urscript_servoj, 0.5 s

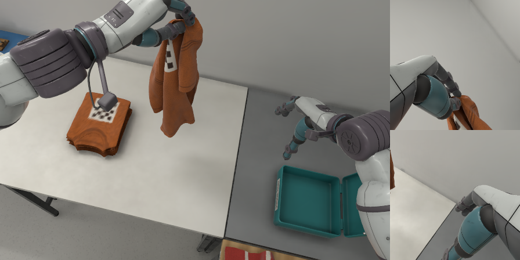R joints 39 102 19 105 104 -68 27, 656 -503 311, 1 23 -97, 100 -5 0, 111, tips 21 -6 154, 30 125 155, 6 125 155. L joints 147 25 -72 99 56 -40 52, 747 -214 582, 52 -59 -62, -40 47 -79, 0, tips 23 -53 151, 31 -72 155, 6 -69 153. Torso joints 270. Base. Camera 295 -201 986, 47 -8 -88, -3 -100 7
servoj([0.6822, 1.7720, 0.3241, 1.8397, 1.8144, -1.1866, 0.4732]) # right
rq_move(18) # right
set_thumb([0.021, -0.006, 0.154]) # right
set_index([0.030, 0.125, 0.155]) # right
set_middle([0.006, 0.125, 0.155]) # right
servoj([2.5719, 0.4311, -1.2490, 1.7309, 0.9715, -0.7014, 0.9151]) # left
rq_move(255) # left
set_thumb([0.023, -0.053, 0.151]) # left
set_index([0.031, -0.072, 0.155]) # left
set_middle([0.006, -0.069, 0.153]) # left
set_torso([0.270])
set_base([0.000, 0.000, 0.0000])

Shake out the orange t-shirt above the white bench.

servoj([0.6489, 1.7556, 0.3599, 1.8039, 1.9481, -1.1222, 0.5426]) # right
rq_move(34) # right
set_thumb([0.022, -0.003, 0.154]) # right
set_index([0.030, 0.120, 0.155]) # right
set_middle([0.006, 0.119, 0.155]) # right
servoj([2.4974, 0.4769, -1.2078, 1.6447, 1.6344, -0.4620, 0.2330]) # left
rq_move(254) # left
set_thumb([0.024, -0.071, 0.143]) # left
set_index([0.029, -0.056, 0.148]) # left
set_middle([0.006, -0.064, 0.150]) # left
